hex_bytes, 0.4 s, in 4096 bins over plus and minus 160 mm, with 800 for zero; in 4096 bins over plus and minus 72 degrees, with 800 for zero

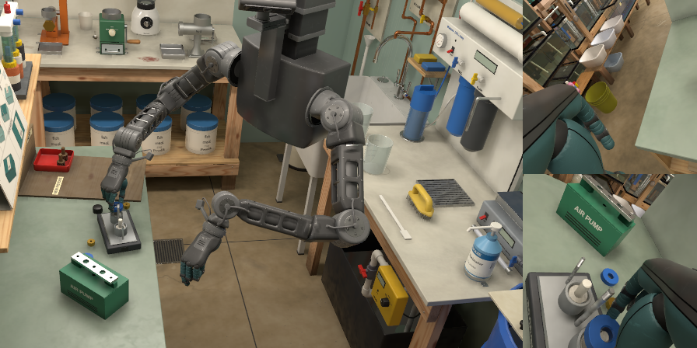R -337 1239 1638, 0 100 0, -34 0 -94, 23, tips 15 20 124, 15 72 126, 7 44 63, -10 43 56. L -51 1154 1233, 0 100 -1, 54 1 84, 16, tips 15 -25 124, 15 -69 126, 7 -43 74, -10 -40 66. Base. Camera 1342, 6 54 84, 99 -12 0

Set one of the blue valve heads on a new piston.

7FF80387A800800800E9A800800800800800800800800800800800800800800800800800800D6E800800800800800800800800800800800800800800800
